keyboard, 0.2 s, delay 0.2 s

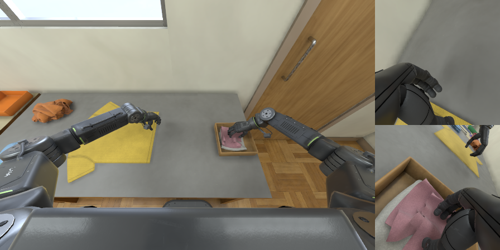R 278 621 362, -2 100 0, -100 -2 9, 40, tips 13 18 103, 17 70 105, 3 72 105, -11 71 103, -22 70 93. L -188 592 413, -5 100 -7, -57 -9 -82, 40, tips 12 -13 104, 18 -66 105, 3 -66 105, -11 -65 102, -23 -67 92. Base. Head 0 54. Camera 1444, 0 82 58, 100 0 0

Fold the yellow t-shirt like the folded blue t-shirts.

R> d5 r12 e5 z14
